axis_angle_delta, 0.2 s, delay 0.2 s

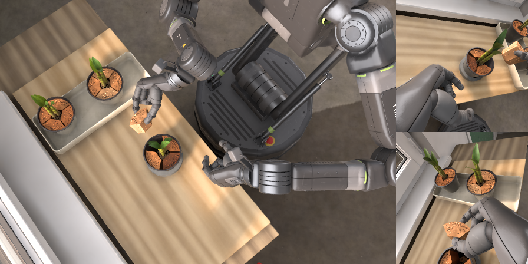R 506 5 165, 73 38 -58, 17 -91 -38, 16, tips 15 24 124, 15 66 125, 7 45 63, -10 43 56, -22 42 51. L 415 198 145, -30 -74 -60, -89 -2 46, 26, tips 15 -18 124, 15 -76 126, 7 -43 74, -10 -41 67, -21 -39 59. Base. Camera 617 386 1239, -18 -23 -96, -78 62 0

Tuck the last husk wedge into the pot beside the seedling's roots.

right position: 0.9 4.1 -1.1; rotation: 0.08 0.25 -0.97 4.7; gripper: 0.1; thumb: 0.1 0.9 -0.2; index: 0.1 -0.9 -0.2; middle: 0.0 0.0 0.0; ring: 0.0 0.0 0.0; little: 0.0 0.0 0.0
left position: 0.0 0.0 0.0; gripper: 2.7; thumb: 0.0 0.0 0.0; middle: 0.0 -0.1 -0.1; ring: 0.0 0.0 0.0; little: 0.0 0.0 0.0
base: 0.0 0.0 0.0
